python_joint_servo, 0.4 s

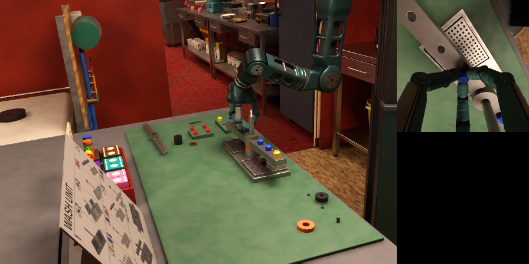R joints -34 0 118 -39 -101 -122, 365 110 981, -1 -1 -100, -78 62 1, 12, tips 0 -13 151, 13 8 151, -12 7 150. Torso joints 829. Base. Camera 184 1394 1487, 24 -90 -37, -97 -22 -9
arm.servo_j([-0.592, -0.007, 2.062, -0.674, -1.769, -2.123])
arm.gripper.move(0.012)
arm.move_thumb(0.000, -0.013, 0.151)
arm.move_index(0.013, 0.008, 0.151)
arm.move_middle(-0.012, 0.007, 0.150)
torso.move(0.829)
base.move(0.000, 0.000, 0.000)

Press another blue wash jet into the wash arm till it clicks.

arm.servo_j([-0.592, -0.003, 2.082, -0.678, -1.792, -2.142])
arm.gripper.move(0.017)
arm.move_thumb(0.000, 0.010, 0.137)
arm.move_index(-0.017, -0.010, 0.127)
arm.move_middle(0.017, -0.009, 0.128)
